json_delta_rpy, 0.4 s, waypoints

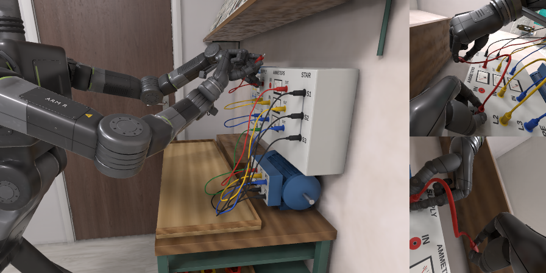R 654 -6 429, 93 -26 25, -5 61 79, 2, tips 15 34 124, 16 56 126, 6 45 62, -10 43 56, -22 42 51. L 693 108 354, 67 -31 -67, 0 91 -42, 1, tips 16 -35 124, 16 -57 127, 6 -44 63, -10 -42 56, -22 -42 51. Base. Camera 415 -754 418, 11 96 -28, 99 -11 -1

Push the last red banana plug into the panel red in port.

{"right": {"position": {"x": -21.8, "y": 2.0, "z": -3.7}, "rotation": {"roll": -2.8, "pitch": 16.6, "yaw": 1.1}, "grip": 0.00, "thumb": {"thumb_x": 1.5, "thumb_y": 11.7, "thumb_z": -3.8}, "index": {"index_x": 2.2, "index_y": -10.0, "index_z": -3.4}, "middle": {"middle_x": -0.1, "middle_y": 0.2, "middle_z": 0.7}, "ring": {"ring_x": -0.1, "ring_y": 0.3, "ring_z": -0.2}, "little": {"little_x": 0.4, "little_y": 0.0, "little_z": 0.0}}, "left": {"position": {"x": -14.7, "y": 6.8, "z": 12.4}, "rotation": {"roll": 0.0, "pitch": -0.1, "yaw": 0.2}, "grip": 0.06, "thumb": {"thumb_x": -0.1, "thumb_y": 4.4, "thumb_z": 0.0}, "index": {"index_x": -0.7, "index_y": -5.4, "index_z": -0.1}, "middle": {"middle_x": 0.0, "middle_y": 0.0, "middle_z": 1.0}, "ring": {"ring_x": -0.1, "ring_y": -0.2, "ring_z": -0.1}, "little": {"little_x": 0.8, "little_y": 1.1, "little_z": 1.1}}, "base": {"forward": 0.3, "left": -0.1, "turn_left": 0.0}}
